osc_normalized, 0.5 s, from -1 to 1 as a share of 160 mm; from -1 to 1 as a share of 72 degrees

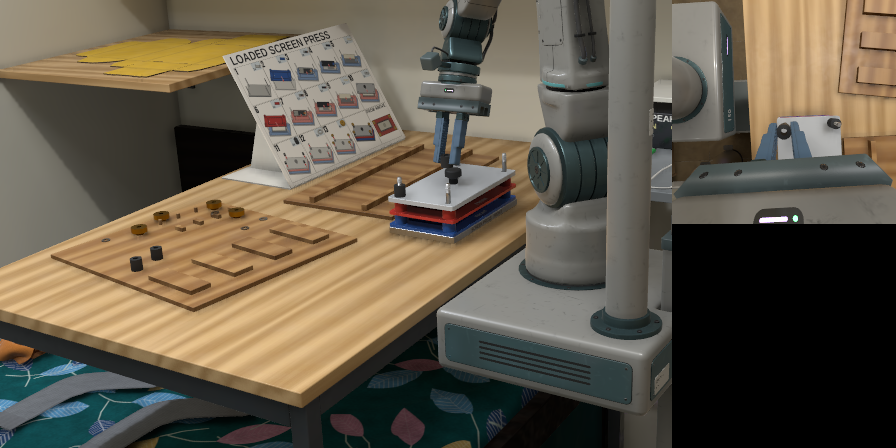R 329 -93 988, -1 35 -94, 100 4 0, 18. Base. Camera -539 1342 1461, 58 -75 -33, -80 -59 -7

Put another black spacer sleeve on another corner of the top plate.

[-0.001, 0.004, -0.080, 0.000, 0.000, 0.000, 1.00, 0.000, 0.000, 0.000]
